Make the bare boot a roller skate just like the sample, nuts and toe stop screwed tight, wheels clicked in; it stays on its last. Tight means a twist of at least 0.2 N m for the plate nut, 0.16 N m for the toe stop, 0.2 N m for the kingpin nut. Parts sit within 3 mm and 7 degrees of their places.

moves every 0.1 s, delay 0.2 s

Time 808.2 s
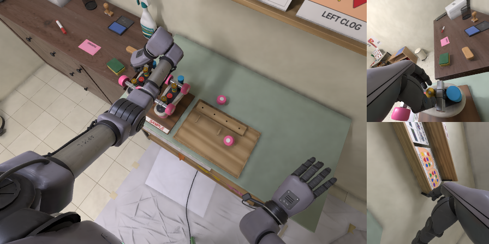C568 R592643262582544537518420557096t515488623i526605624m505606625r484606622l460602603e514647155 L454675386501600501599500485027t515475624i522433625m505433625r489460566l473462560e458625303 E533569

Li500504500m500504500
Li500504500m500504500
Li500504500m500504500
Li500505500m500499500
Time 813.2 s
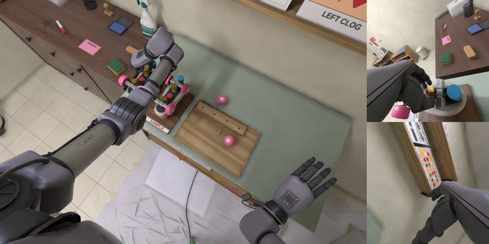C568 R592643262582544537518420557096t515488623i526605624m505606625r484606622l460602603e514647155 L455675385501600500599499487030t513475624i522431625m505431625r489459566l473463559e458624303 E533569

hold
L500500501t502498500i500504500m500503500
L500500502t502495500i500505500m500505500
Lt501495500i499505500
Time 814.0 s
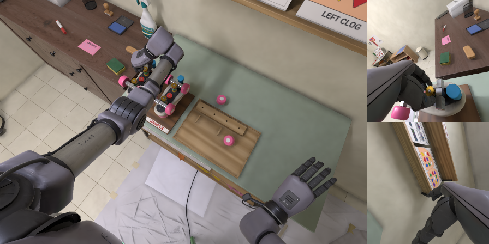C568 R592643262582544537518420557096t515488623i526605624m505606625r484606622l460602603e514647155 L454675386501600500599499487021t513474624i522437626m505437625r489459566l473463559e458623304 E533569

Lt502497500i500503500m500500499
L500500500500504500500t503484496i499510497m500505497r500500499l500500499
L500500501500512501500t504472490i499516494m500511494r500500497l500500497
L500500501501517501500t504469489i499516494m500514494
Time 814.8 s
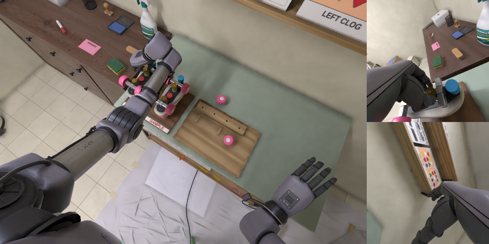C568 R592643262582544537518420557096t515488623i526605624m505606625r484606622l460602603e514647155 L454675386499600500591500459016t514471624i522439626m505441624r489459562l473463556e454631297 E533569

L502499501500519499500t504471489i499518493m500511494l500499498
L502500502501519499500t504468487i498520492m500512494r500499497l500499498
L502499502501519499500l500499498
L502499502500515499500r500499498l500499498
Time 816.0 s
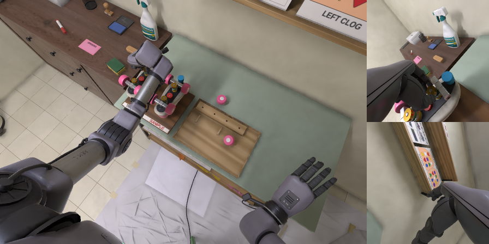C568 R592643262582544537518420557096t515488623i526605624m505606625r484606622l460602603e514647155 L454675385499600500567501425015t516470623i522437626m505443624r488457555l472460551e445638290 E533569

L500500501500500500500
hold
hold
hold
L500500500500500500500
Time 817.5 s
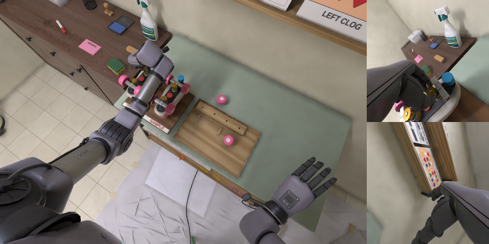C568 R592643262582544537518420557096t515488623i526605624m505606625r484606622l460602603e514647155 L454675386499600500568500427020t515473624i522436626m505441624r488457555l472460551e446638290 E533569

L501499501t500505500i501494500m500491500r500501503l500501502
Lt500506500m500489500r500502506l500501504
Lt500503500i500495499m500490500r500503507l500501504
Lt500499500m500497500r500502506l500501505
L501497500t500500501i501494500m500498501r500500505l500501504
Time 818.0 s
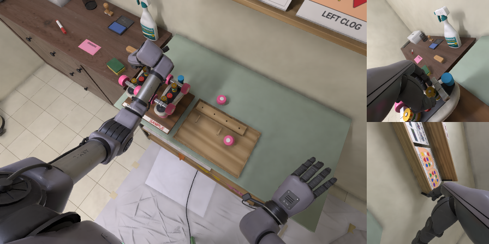C568 R592643262582544537518420557096t515488623i526605624m505606625r484606622l460602603e514647155 L454675386499600500568500427031t515478624i522432626m505432625r488459560l473461554e446638290 E533569

L501490500501501499500t500504500i501490500m500496501r500500503l500501504
L502485497501505499500t500508500i501486500m500492501
L506486489502512499500t500510500m500490500
L511487481504518499500t500510500i501493500m500490500
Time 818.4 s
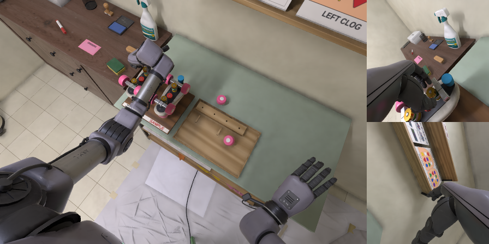C568 R592643262582544537518420557096t515488623i526605624m505606625r484606622l460602603e514647155 L455672386500600501567501426039t515479624i523424625m505427625r489460565l473462559e445638290 E533569

L513487476505523498500i500498501
L514488475504525497500
L515490475504526497500
L517493474505527496500
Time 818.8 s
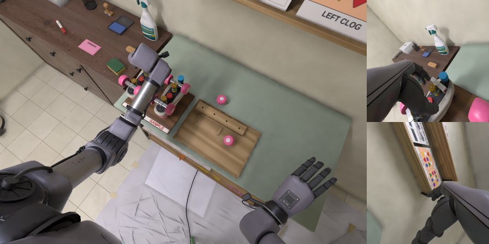C568 R592643262582544537518420557096t515488623i526605624m505606625r484606622l460602603e514647155 L460666377503600507543504410059t514490624i524415625m505416625r489460566l473462559e438645279 E533569

L517497472505528495500
L516500472504527495500
L516500473503527495500
L517500472503528495500
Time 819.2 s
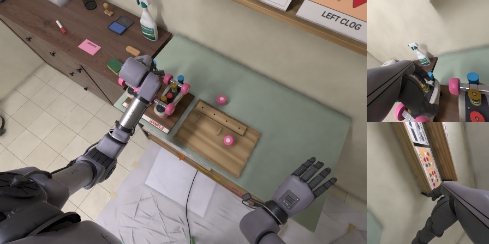C568 R592643262582544537518420557096t515488623i526605624m505606625r484606622l460602603e514647155 L467663366512599511504510401060t514491624i524416626m505416625r489460566l473462559e427649267 E533569

L516501472503527494500
L517501472502527493500
L517500473500527493500
L516501475499527494500
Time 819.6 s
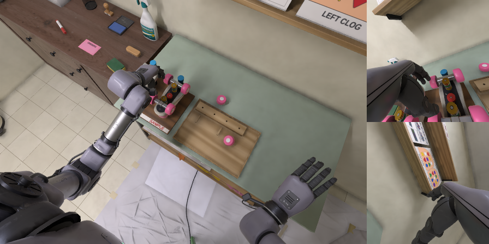C568 R592643262582544537518420557096t515488623i526605624m505606625r484606622l460602603e514647155 L475663353523597509464517408060t514491624i524416626m505416625r489460566l473462559e414648261 E533569

L516502474499528494500
L516503475498527493500
L516505476497527493500
L516507477496527494500
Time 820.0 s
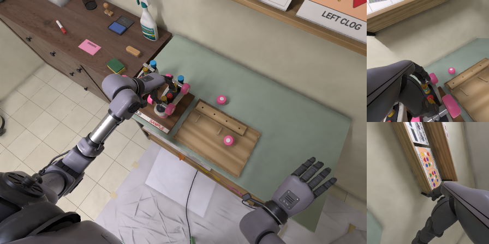C568 R592643262582544537518420557096t515488623i526605624m505606625r484606622l460602603e514647155 L483664341532595497432521430060t514491624i524416626m505416625r489460566l473462559e404644263 E533569

L516510476496527494500
L516513478497527494500
L516516478496528494500
L517516479496527495500
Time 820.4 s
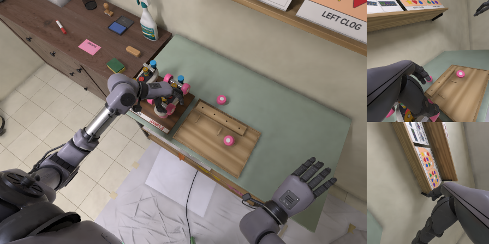C568 R592643262582544537518420557096t515488623i526605624m505606625r484606622l460602603e514647155 L490668330535591479411526462060t514491624i524416626m505416625r489460566l473462559e406644267 E533569

L517516479495527495500
L517517478495527496500
L516517479495526496500
L516517480495526496500
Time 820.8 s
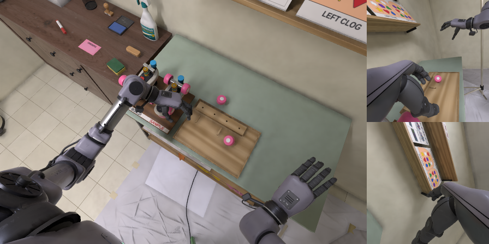C568 R592643262582544537518420557096t515488623i526605624m505606625r484606622l460602603e514647155 L498675319530587460405532498060t514491624i524416626m505416625r489460566l473462559e421647272 E533569

L514513484497522497500
L511510487498517498500
L507507490498512499500
L504504494498507500500
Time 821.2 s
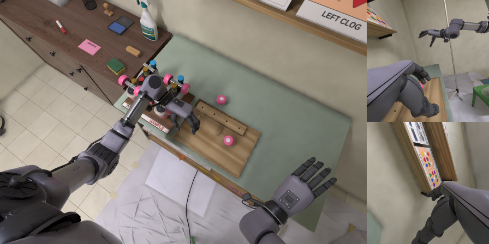C568 R592643262582544537518420557096t515488623i526605624m505606625r484606622l460602603e514647155 L504681310518583447412538529060t514491624i524416626m505416625r489460566l473462559e439647275 E533569

L502502498499503500500
hold
hold
hold
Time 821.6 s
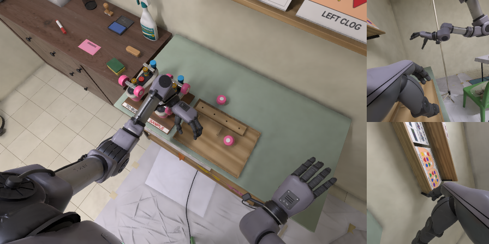C568 R592643262582544537518420557096t515488623i526605624m505606625r484606622l460602603e514647155 L505683308514582444416540537060t514491624i524416626m505416625r489460566l473462559e442646276 E533569

B506498492
B517494476
B529489458
B538485446
B542483440
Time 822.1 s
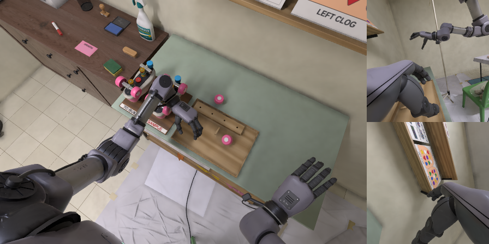C569 R597642260582544535519420557096t515488623i526605624m505606625r484606622l460602603e518646155 L511682307513582444416539538060t514491624i524416626m505416625r489460566l473462559e451645279 E533569

B540483443
B533487453
B523491468
B509496487
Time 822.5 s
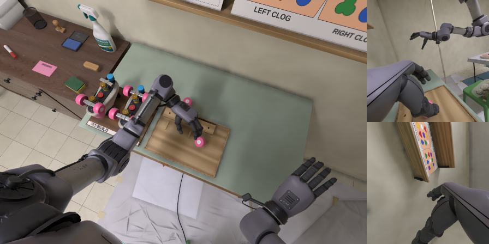C569 R595639259583544534520420556096t515488623i526605624m505606625r484606622l460602603e513643155 L510678309511582443417539540060t514491624i524416626m505416625r489460566l473462559e449642281 E533569

hold
hold
L499500500
hold
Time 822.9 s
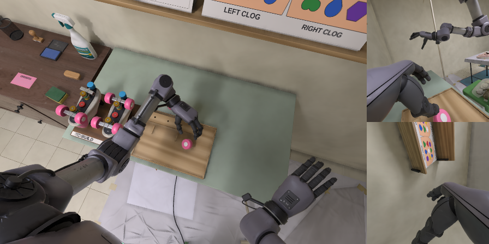C569 R592639262582544537518420557096t515488623i526605624m505606625r484606622l460602603e515644155 L506679308514582444416539537060t514491624i524416626m505416625r489460566l473462559e443642276 E533569

hold
hold
L500503500
L500508499
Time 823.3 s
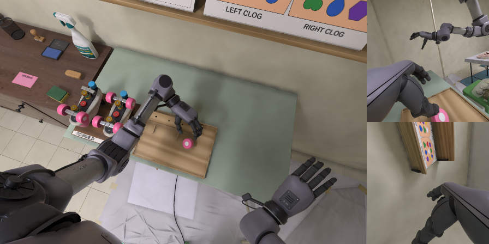C569 R592642257582544535519420557096t515488623i526605624m505606625r484606622l460602603e512646151 L506682304513582444416539538060t514491624i524416626m505416625r489460566l473462559e443645273 E533569

L500518499
L500527499
L500530500
L500529501500500501500
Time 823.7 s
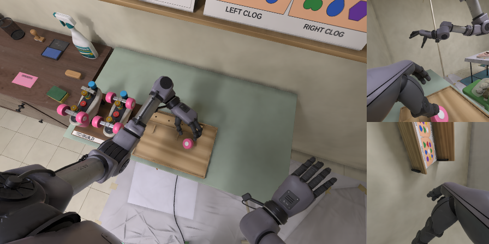C569 R592642257582544535519420557096t515488623i526605624m505606625r484606622l460602603e512646151 L506687304513581443416540538060t514491624i524416626m505416625r489460566l473462559e445645274 E533569

L499523500
L500515500
L500507500
L500502500501500500500
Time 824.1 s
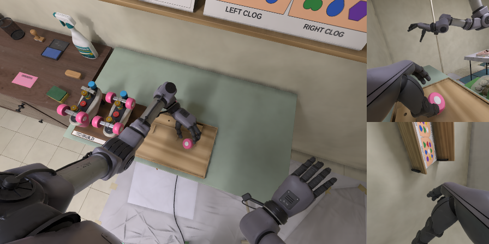C569 R592642257582544535519420557096t515488623i526605624m505606625r484606622l460602603e512646151 L506699304512581443416539538060t514491624i524416626m505416625r489460566l473462559e448643276 E533569

hold
hold
L501505499499501500500t501499500i500501500m500501500
L501510497498501499500
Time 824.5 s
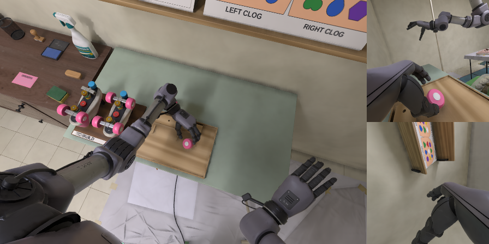C569 R592642257582544535519420557096t515488623i526605624m505606625r484606622l460602603e512646151 L506700304512582444416539538060t514491624i524416626m505416625r489460566l473462559e448643276 E533569

L501513496497501498500
L501515495
L501513496
L501509497500500500500
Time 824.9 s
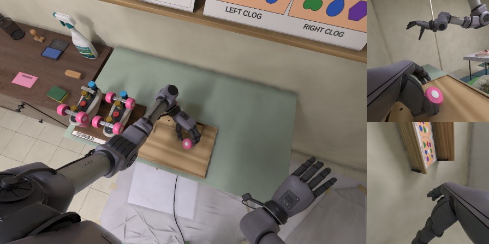C569 R592642257582544535519420557096t515488623i526605624m505606625r484606622l460602603e512646151 L506704302513579440417542538058t515490624i524417626m505416626r489460566l473462559e452641279 E533569

L500505498
hold
Lt499501500
Lt498502500
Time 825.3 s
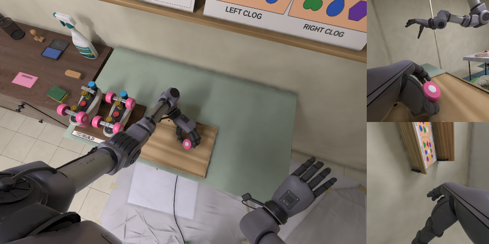C569 R592642257582544535519420557096t515488623i526605624m505606625r484606622l460602603e512646151 L506708301513579440417542538057t516489624i524417626m505416626r489460566l473462559e453641279 E533569

hold
hold
Lt498500500i500499500m500501500
Lt499496500i500503500m500504500
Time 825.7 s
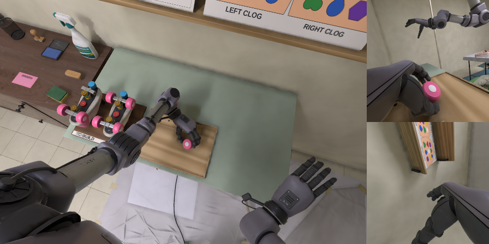C569 R592642257582544535519420557096t515488623i526605624m505606625r484606622l460602603e512646151 L506708301513579440417542538057t516489624i524417626m505416626r489460566l473462559e453641279 E533569

Lt499495500m500505500
Li500504500m500505500
Lt500496500i500505500m500505500
Lt500496500i500505500m500505500
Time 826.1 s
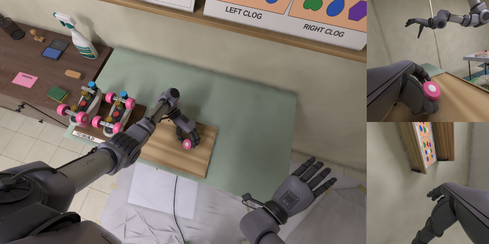C569 R592642257582544535519420557096t515488623i526605624m505606625r484606622l460602603e512646151 L506708301513579440417542538050t515485624i524420626m505421626r489460566l473462559e453641279 E533569

Lt500501500i499506500m500501500
Lt500495499i500503499m500503499
Lt501486498i500506499m500506498r500499498l500500498
Lt501477496i499509498m500510497r500500497
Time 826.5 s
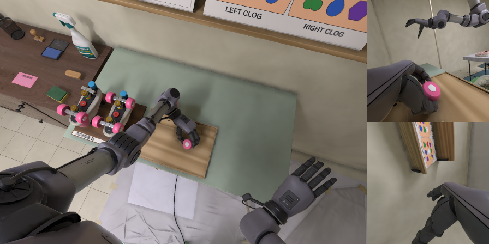C569 R592642257582544535519420557096t515488623i526605624m505606625r484606622l460602603e512646151 L506708301513579440417542538047t515485624i523423626m505423626r489460566l473462559e453641279 E533569

Li499510498l500500497
Lt502477495i499512498m500511497r500500497
L501494501r500500497l500500498
L500486501l500500498
